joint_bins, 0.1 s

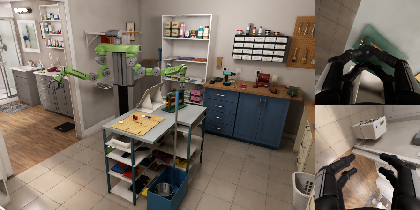R joints 38 -15 82 52 26 -88 25, 547 -553 265, 56 -43 -70, 56 -43 71, 53, tips 19 -34 146, 18 35 146, -18 35 146, -18 -34 146. L joints 98 43 37 25 129 135 -139, 1 782 206, 0 -1 -100, 99 17 0, 20, tips 20 18 145, 18 -18 146, -18 -3 146, -18 6 145. Torso joints 755. Base. Camera 2360 1094 896, -91 -23 -35, -25 97 1

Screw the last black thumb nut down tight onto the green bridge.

128 128 128 128 128 128 128 108 128 128 128 128 128 128 128 128 128 128 128 128 128 128 128 128 128 128 128 31 128 136 132 128 116 134 128 117 135 128 139 135 128 128 128 128
